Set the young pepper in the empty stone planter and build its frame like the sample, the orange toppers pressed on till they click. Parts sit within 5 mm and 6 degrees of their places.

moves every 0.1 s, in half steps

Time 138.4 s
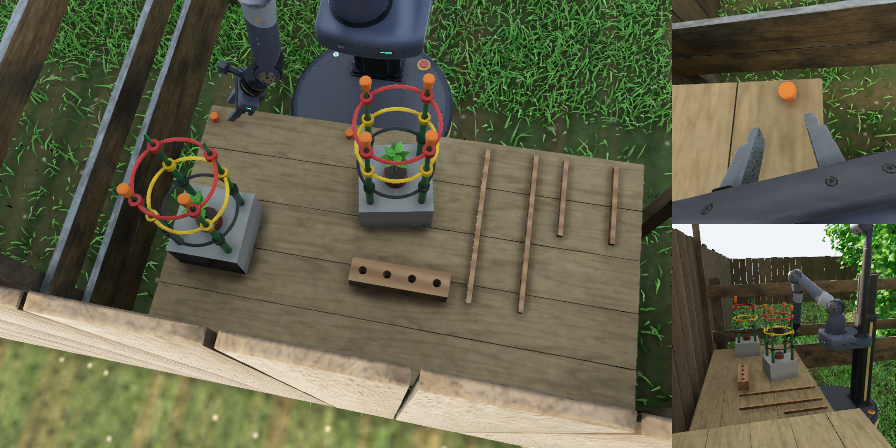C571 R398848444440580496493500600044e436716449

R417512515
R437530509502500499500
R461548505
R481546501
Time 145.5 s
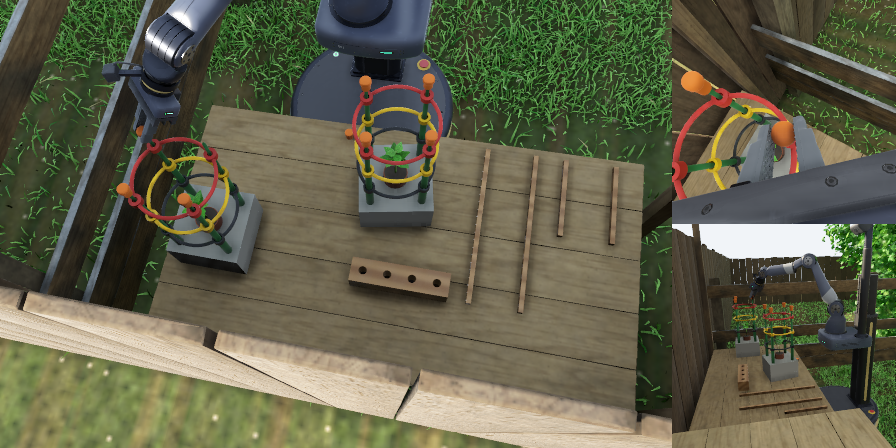C571 R383755376449580467447501585022e462690462

R501518502
R500524500
R498526501
R498522501
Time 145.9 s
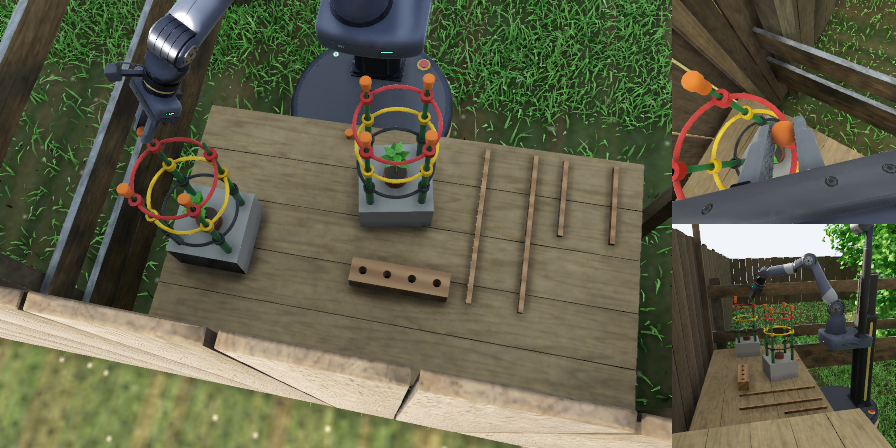C571 R383755376448579466446501584022e462690462

R501512502
R501502502
R501494502
R501488502
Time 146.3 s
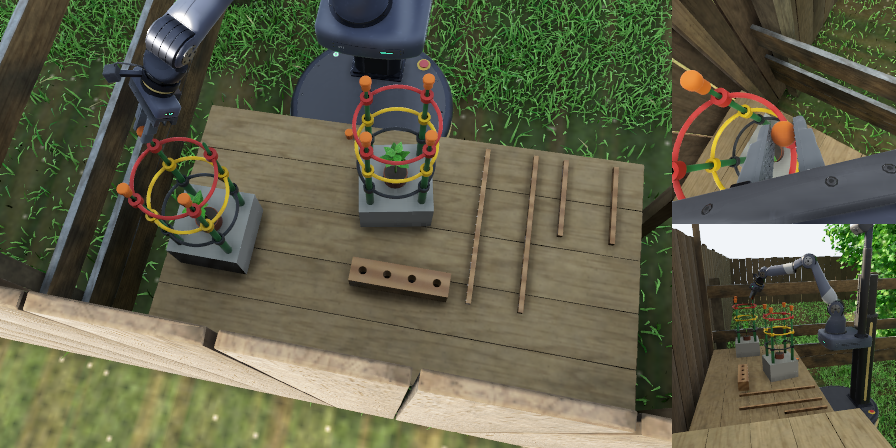C571 R383755376449580468447500585022e462690462

R501488502
hold
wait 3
R501496502
hold
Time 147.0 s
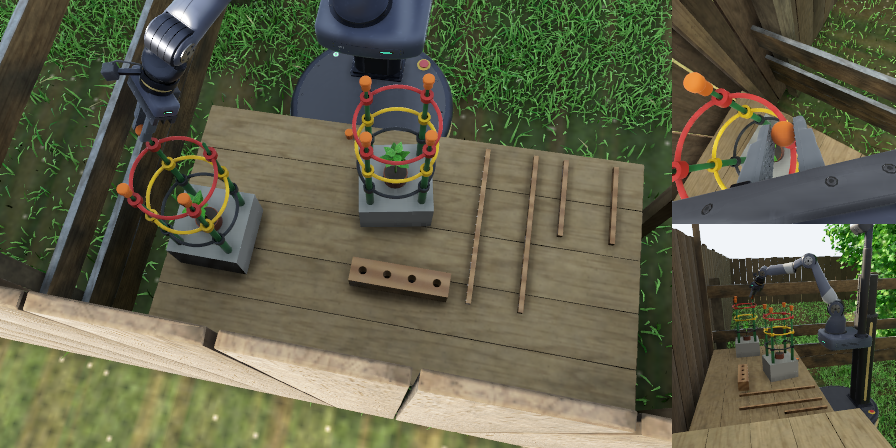C571 R383754376449580468447500585022e462690462

R503496501
hold
hold
hold
R501504502
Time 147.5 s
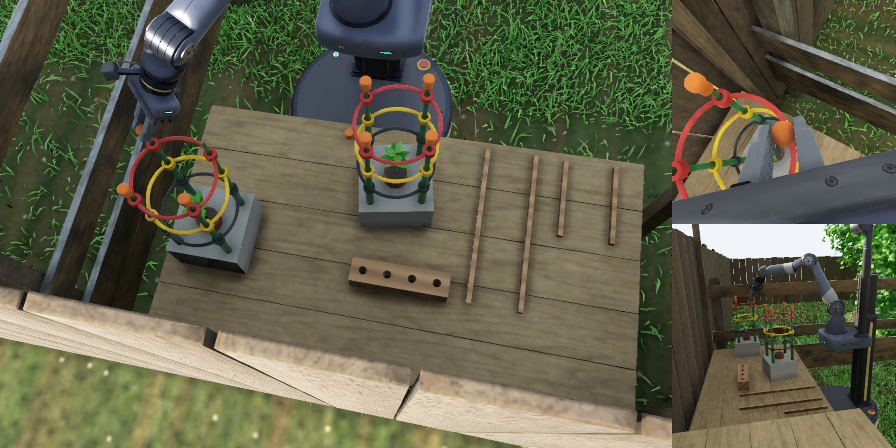C571 R383754376449580468447500585022e462690462

R501510502499500498500
R499508503
R501502502
hold
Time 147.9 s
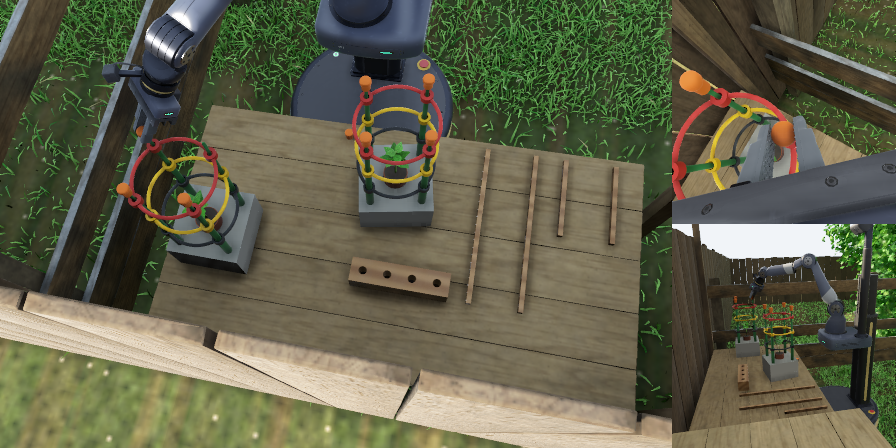C571 R383755376449580468447500585022e462690462

hold
hold
R501498502499500498522
hold
hold
